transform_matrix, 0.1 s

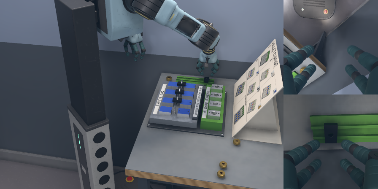R 537 -32 21, 20 19 -96, -69 72 0, 33, tips 19 -25 131, 19 24 131, -19 24 131, -19 -25 131. L 242 182 104, 0 0 -100, -7 100 0, 52, tips 19 34 131, 19 -34 131, -19 -34 131, -19 34 131. Base. Camera -548 -1219 922, 42 72 -55, 85 -52 -3
right matrix: -0.692 -0.694 0.197 0.537 -0.668 0.720 0.188 -0.032 -0.272 -0.002 -0.962 0.021; gripper: 0.033; thumb: 0.019 -0.025 0.131; index: 0.019 0.024 0.131; middle: -0.019 0.024 0.131; ring: -0.019 -0.025 0.131
left matrix: -0.997 -0.075 -0.002 0.242 -0.075 0.997 0.000 0.182 0.002 0.001 -1.000 0.104; gripper: 0.052; thumb: 0.019 0.034 0.131; index: 0.019 -0.034 0.131; middle: -0.019 -0.034 0.131; ring: -0.019 0.034 0.131
base: 0.000 0.000 0.000

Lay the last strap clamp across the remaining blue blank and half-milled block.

right matrix: -0.692 -0.694 0.199 0.537 -0.668 0.720 0.187 -0.032 -0.273 -0.003 -0.962 0.017; index: 0.019 0.025 0.131
left matrix: -0.997 -0.075 -0.002 0.242 -0.075 0.997 0.001 0.182 0.002 0.001 -1.000 0.104
base: 0.000 0.000 0.001
